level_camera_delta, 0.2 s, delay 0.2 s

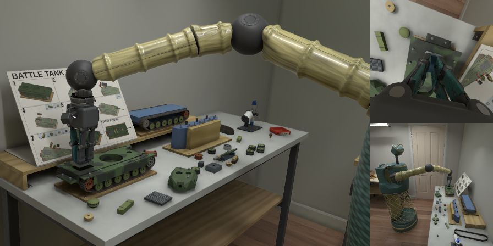R -271 396 1024, 0 100 0, -80 0 60, 13. Camera 512, 2 26 96, 100 -7 0

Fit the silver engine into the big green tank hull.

R500502504500500500497
